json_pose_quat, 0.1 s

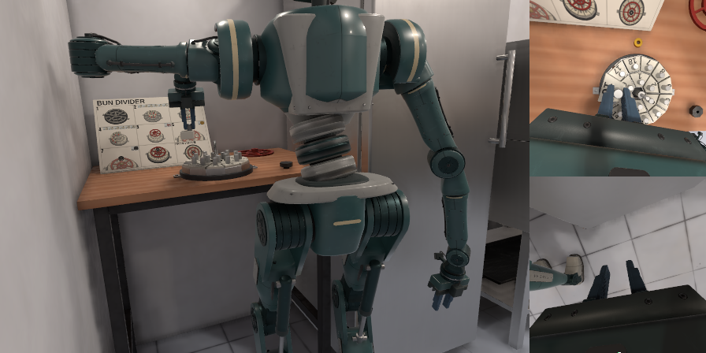R 77 -428 442, 24 2 -97, 7 -100 0, 30. L 388 329 1048, 35 -1 -94, 0 -100 1, 15. Base. Camera -830 314 1131, 96 -18 -22, -20 -98 -4
{"right": {"position": [0.077, -0.428, 0.442], "rotation": [0.006, -0.992, -0.034, -0.123], "gripper": 0.030}, "left": {"position": [0.388, 0.329, 1.048], "rotation": [0.003, 0.984, -0.002, 0.179], "gripper": 0.015}, "base": [0.000, 0.000, 0.000]}

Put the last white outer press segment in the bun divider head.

{"left": {"position": [0.387, 0.329, 1.024], "gripper": 0.005}, "base": [0.000, 0.000, 0.001]}
